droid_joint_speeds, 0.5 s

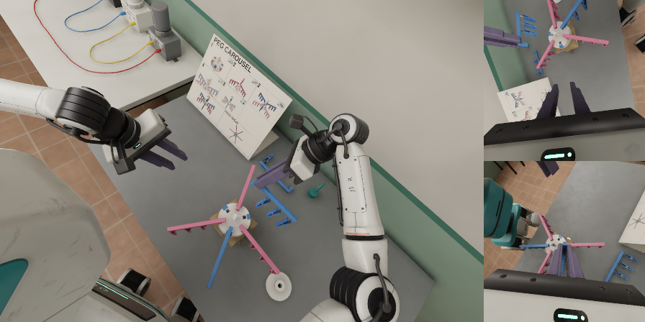R joints 94 36 -77 64 -61 106 -46, 502 -173 263, -29 43 -85, 94 -3 -33, 11. L joints 105 40 -81 118 -88 78 -43, 442 50 284, 34 -33 -88, -74 48 -47, 30. Torso joints 354. Base. Camera 209 -156 832, 50 8 -86, 40 -90 14

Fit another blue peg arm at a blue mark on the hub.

[-0.01, 0.08, -0.07, 0.51, -0.31, -0.08, -0.31, 1.00, 0.00, 0.02, -0.01, 0.00, 0.00, 0.04, -0.11, 0.76, 0.000, 0.000, 0.000, 0.000]
